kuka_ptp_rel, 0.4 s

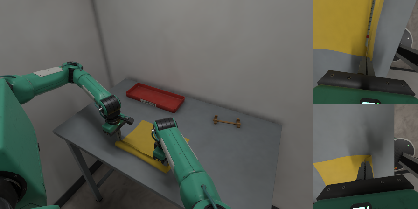R joints 82 33 -98 104 -100 79 -42, 546 -106 932, 0 1 -100, -91 -41 0, 2. L joints 70 42 -89 125 -109 88 17, 433 140 933, 0 0 -100, -91 -41 0, 2. Torso joints 707. Base. Camera 279 -504 1627, 40 68 -62, 84 -54 -4

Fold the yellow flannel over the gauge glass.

R: PTP_REL {A1 -1.58, A2 -2.61, A3 -0.35, A4 -5.28, A5 -0.54, A6 -1.42, A7 -2.40}
R: GRIP(0.0)
L: PTP_REL {A1 -0.59, A2 0.35, A3 -1.33, A4 -3.89, A5 -1.10, A6 -2.61, A7 -3.57}
L: GRIP(0.0)
SET_torso({t1 0.8})
